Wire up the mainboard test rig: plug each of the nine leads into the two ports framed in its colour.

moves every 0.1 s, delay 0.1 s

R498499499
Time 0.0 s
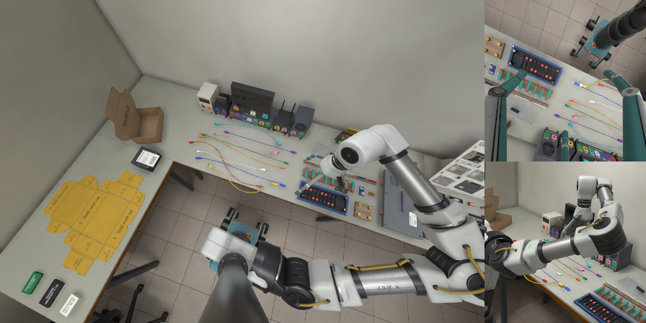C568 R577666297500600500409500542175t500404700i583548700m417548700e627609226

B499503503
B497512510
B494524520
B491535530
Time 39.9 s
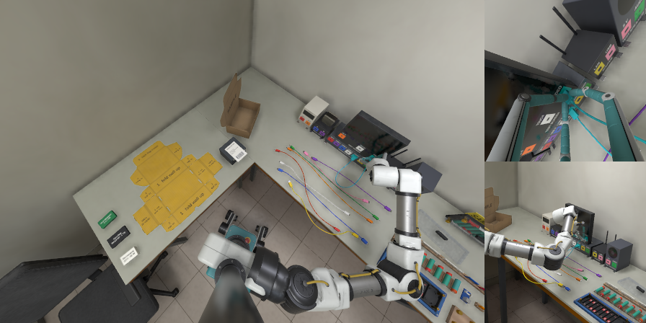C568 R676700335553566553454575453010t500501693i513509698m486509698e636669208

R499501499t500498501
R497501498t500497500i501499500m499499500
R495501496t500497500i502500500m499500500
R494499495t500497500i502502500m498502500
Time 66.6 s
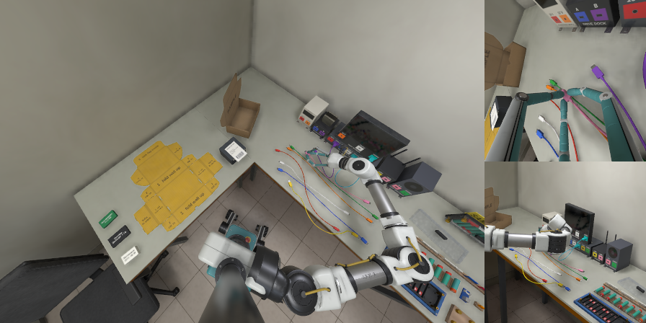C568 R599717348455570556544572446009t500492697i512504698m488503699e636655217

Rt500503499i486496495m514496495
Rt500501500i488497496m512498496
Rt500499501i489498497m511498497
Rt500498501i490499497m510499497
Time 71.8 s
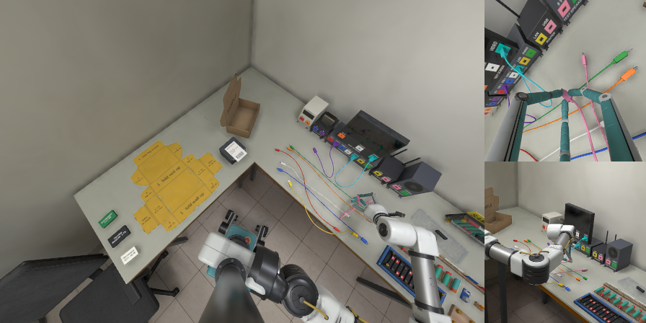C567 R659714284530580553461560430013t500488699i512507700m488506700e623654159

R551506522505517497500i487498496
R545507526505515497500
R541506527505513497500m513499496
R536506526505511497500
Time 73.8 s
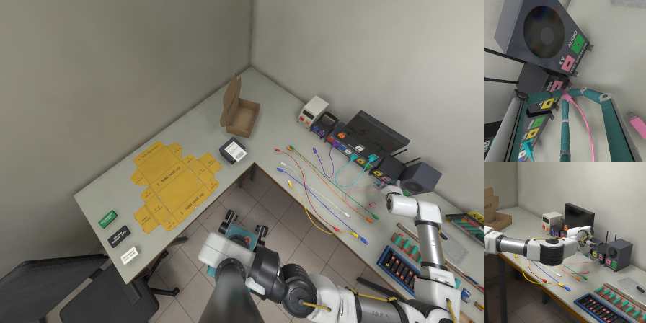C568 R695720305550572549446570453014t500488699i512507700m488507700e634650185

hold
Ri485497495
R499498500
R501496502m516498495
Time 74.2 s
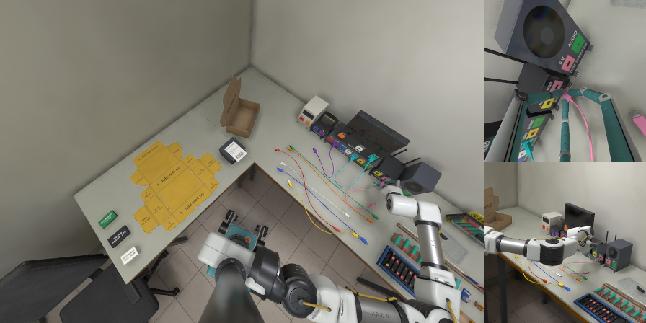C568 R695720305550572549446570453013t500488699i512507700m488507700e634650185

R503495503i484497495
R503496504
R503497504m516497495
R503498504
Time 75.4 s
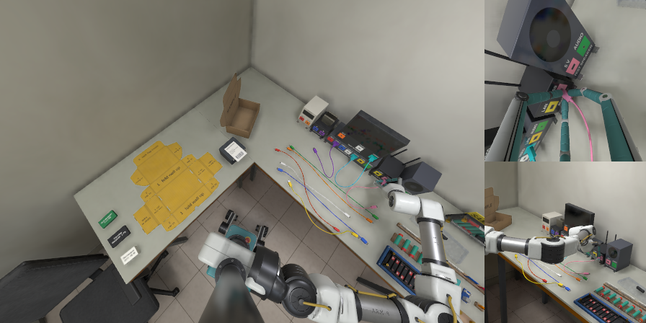C568 R698719307550572549446570453013t500488699i512506699m488506699e634650188

hold
R500498501
R502498503501501499500
R503499504
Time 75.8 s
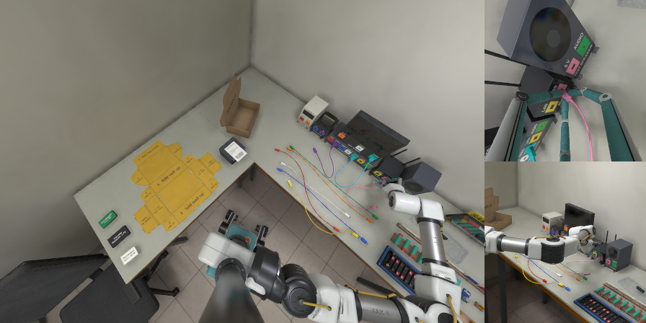C568 R698720308550572549446570453013t500488699i511507699m488506699e634650189

R504499505m518497494
R505499506501501499500
R506499506501502499500i483495494
R507499507
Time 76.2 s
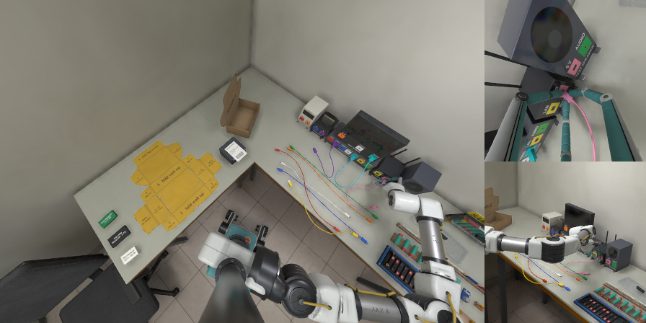C568 R700720309551571549446570454016t500488699i512509700m489510699e635650191

R507499507501502499500i482492494m518492494
R506499507m517490494
Ri481490494m517488495
Rt500498501i481489493m517487494
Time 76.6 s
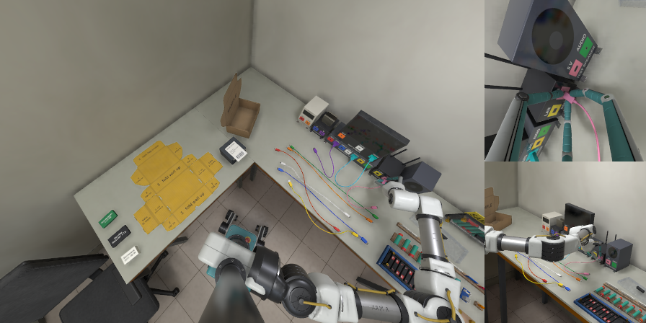C567 R701719310552571548445570455015t500490698i512510700m489512699e636650193

Rt500495502i481490493m517487494
Ri482490493
Rt500494502i482490494m518488494
Rt500489502i485492494m515489494
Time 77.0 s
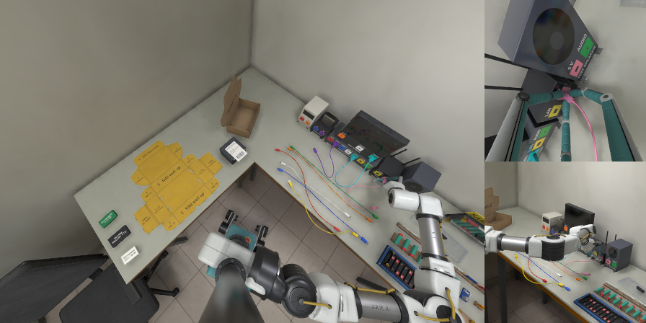C567 R702719310552571548445570455012t500491698i511508699m488509699e636650193

R503499503t500485503i488493495m512491495
R502499503t500483503i489494495m511491495
R501498502t500483503i490496496m510493496
R500497502t500482503m509494496
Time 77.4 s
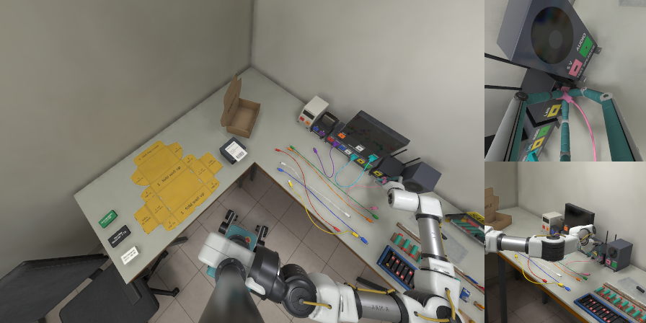C568 R701720310552571548445570455013t500488698i512506698m488506699e636650192

R499497501t500482503i491498497
R498495501t500481504i492499498m508496497
R496491498i493501498m507498497
R493486495t500482504i494502498m506499498
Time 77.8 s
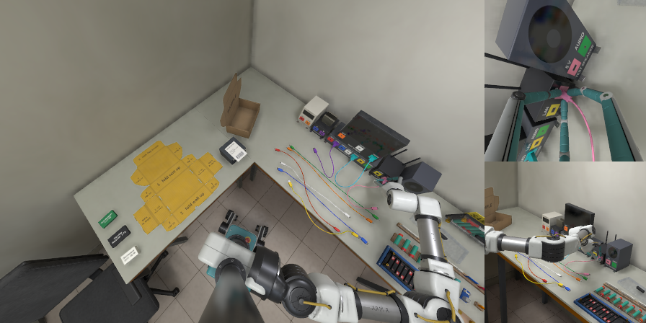C568 R700720309552571548445571455015t500484698i512504698m488505698e635650190

R487483489500502500500t500482504i494503498m506500498
R481482483500506501500i495504499m505501498
R475485478498512502500i497503500m503502499
R473492475497517503500t500504500i507502502m494503502
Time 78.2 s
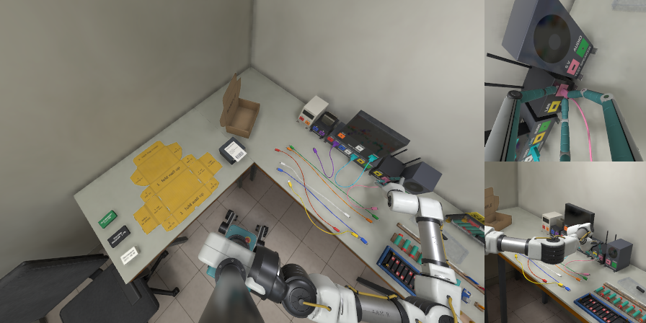C568 R696716305554571546443571458023t500466702i507508697m492505696e634650186

R473495475497521503500t500513498i508501502m492503503
R474495476497524502500t500513497m494503502
R475497477497525501500t500508498i503500501m497502501
R476498479497525501500
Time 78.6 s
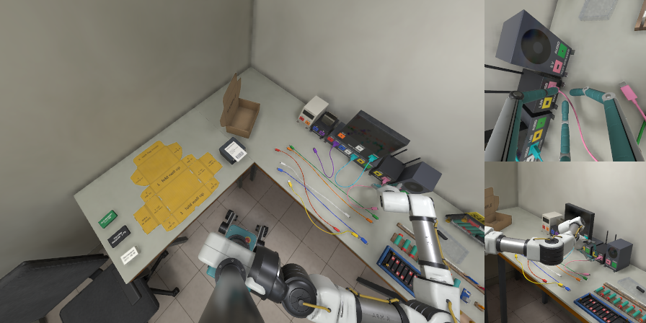C568 R688715296560574531432567470025t500479700i515509699m485509699e634649187

R477500478498525499500
R478501478498525498500
R481506477499525497500e503495521
R484511477499524496500
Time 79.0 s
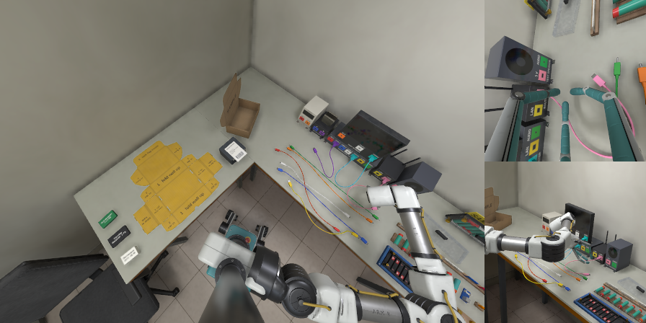C568 R681715288567574511427567489025t500481699i516509700m484510699e635648192

R487514477499521495500
R488516479499517495500
R489514481500512496500
R490511484500508498500
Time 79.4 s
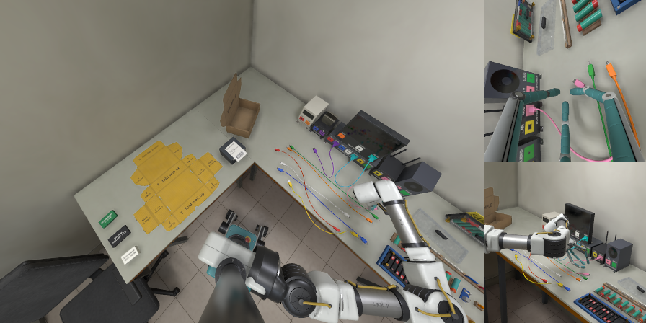C568 R678720280571570495430571505025t500481699i516509700m484510699e636648197

R492505489
hold
hold
hold
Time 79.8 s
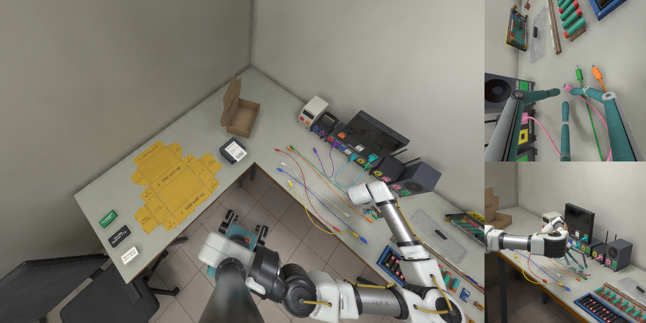C568 R675723276571570491431572509025t500481699i516509700m484510699e636649197

hold
R505500497500502500500
R512503494500504499500
R514508493500506499500
R511511494500506499500
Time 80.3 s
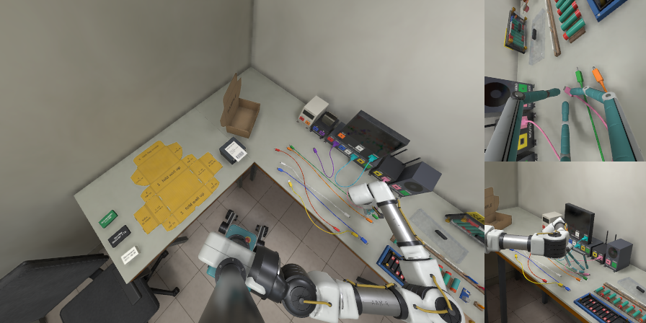C568 R679724275571569489432572511025t500481699i516509700m484510699e636649197

R507512496500504500500
R503512497
R501508498
R499504499
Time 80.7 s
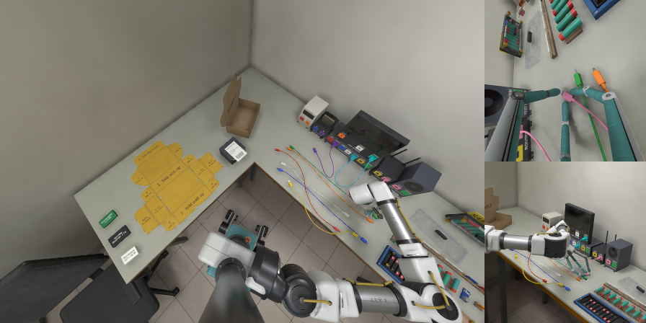C568 R681728273571569486432572513024t500481699i516509699m484509699e636650198

R498502501
R499501502i500502500
R499501503m499502501
R499501504i500504500m498503501
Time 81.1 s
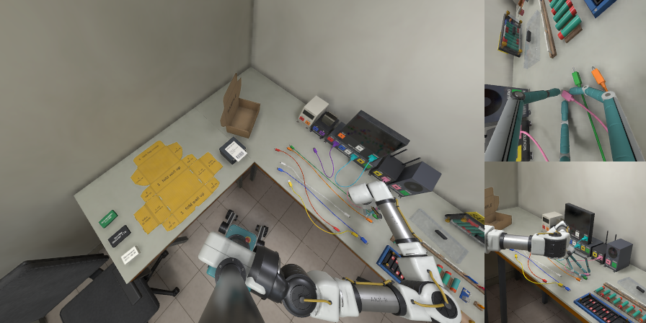C568 R681729274571569486432572513023t500481699i517507699m486507699e636650199

R499500505m497504501
R498500504t500502500i497503501m500501501
R498501503t500504500i496501501m503500501
Rt500504500i496501501
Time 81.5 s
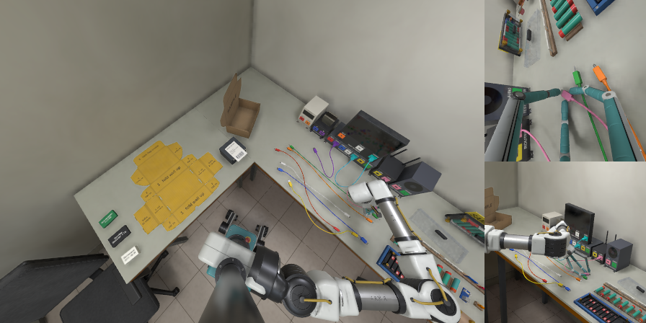C568 R681729275571569486432572513019t500483699i515506699m487506699e636650201

R499501500t500501500i498502500m500501500
Rt500506498i490498497m508497497
Rt500512496i482493494m516493494
Rt500517493i476490490m523489490
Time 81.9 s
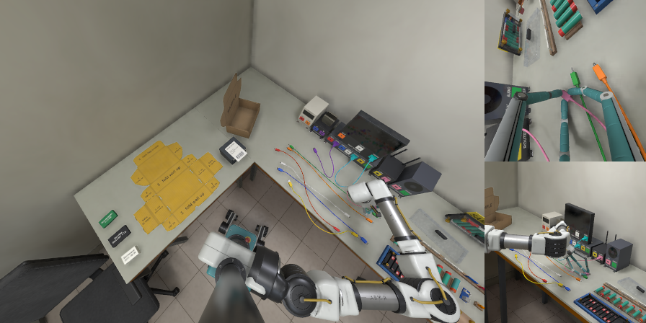C568 R681729275571569486432572513009t500492697i513503698m489503698e636650201

R499497499t500511496i478491491m522491491
R499495499t500501500i487498496m513497496
R498493500t500499501i488498497m512497497
R498490500
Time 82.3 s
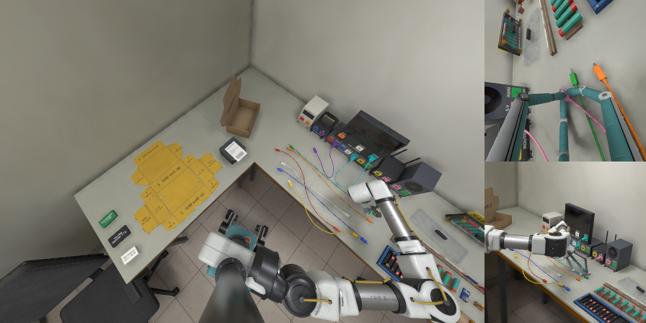C568 R681729275571569486432572513007t500495696i512502698m488502698e636650200

R498487500i489498497m512498497
R499485499t500499500i490499497m510499497
R499483499t500498501i492500498m508500498
R499482500t500497501i493501498m507500498e500494497
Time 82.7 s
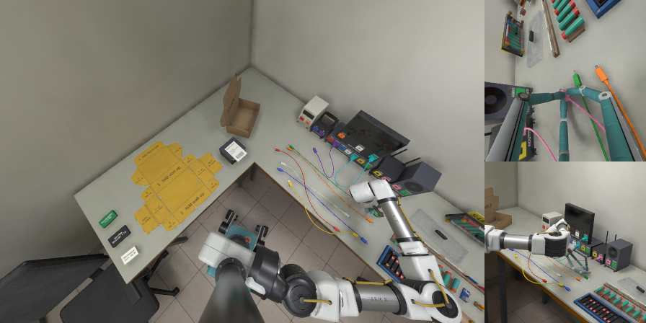C568 R680725275571569486432572513008t500493697i513502699m488502699e636649199

R499485500t500498501
Rt500495502i498504500m501504500
Ri498503501m501505501
Ri497503501
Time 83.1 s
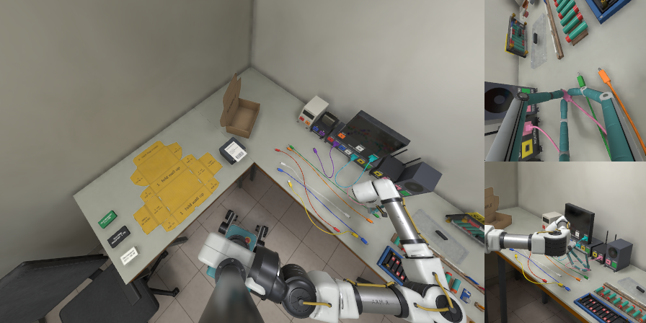C568 R680721275571569486432572513015t500488699i513507700m487506700e636647198

Ri496501500m502502500
Rm503501499
Ri496499499m504500499
R499504496i496498499
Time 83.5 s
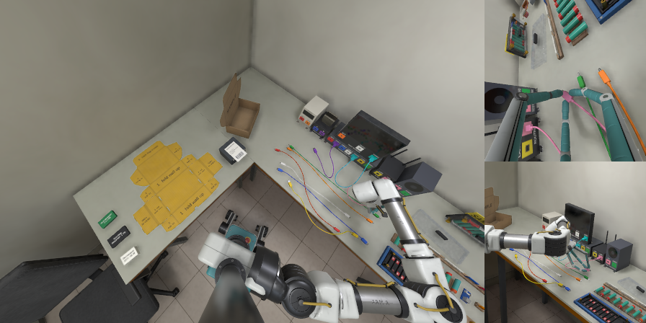C568 R680721275571569486432572513016t500487699i513508701m487509700e636647198

R498511493i495498498m504498498
R498516492i495498498m505498498
R499517494i495498498
R499512497
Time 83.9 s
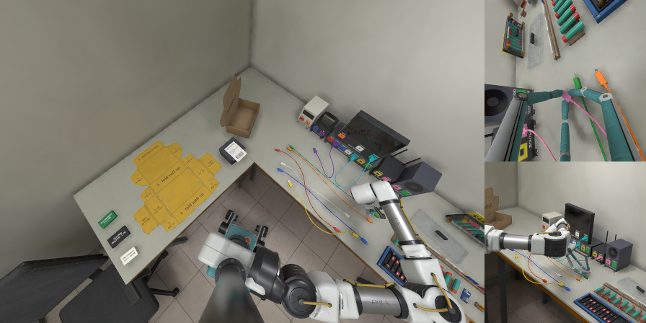C568 R680725273571569486432572513015t500487699i512507700m487507700e636649198

Ri495498498m506498498
hold
Ri494499499m507498498
Ri494500499
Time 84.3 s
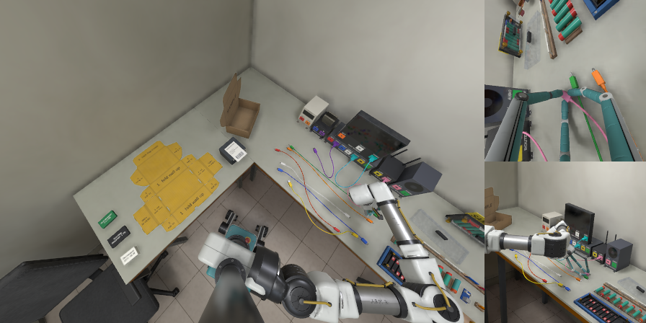C568 R680727273571569486432572513014t500487699i512505699m487507700e636649198

Rm508499498
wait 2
Ri494501499m509499498
R500499500
hold
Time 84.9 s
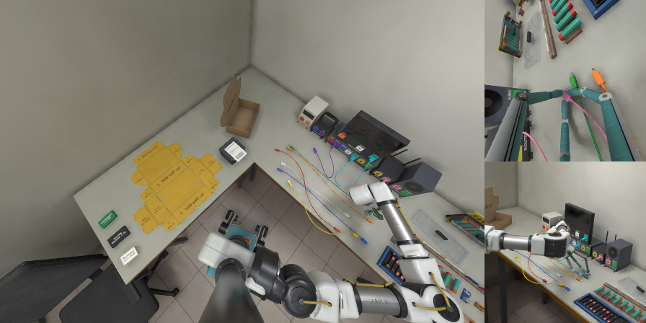C568 R680727273571569486432572513014t500487699i512506700m487507700e636649198

Rm509499498
R499499499i493501498m510499498
hold
Ri492501498m510498497
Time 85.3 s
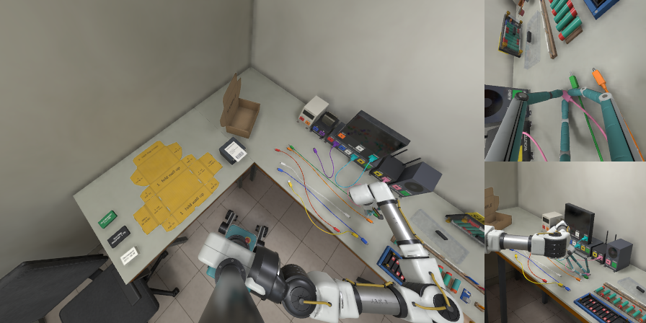C568 R681727273571569486432572513014t500487699i512506700m488507700e636649198

Rt500498500i494502498m508499497
R499500499t500494500i498505498m504502497
R498501499i499505498m503502497
R498501499i499505499m502502498
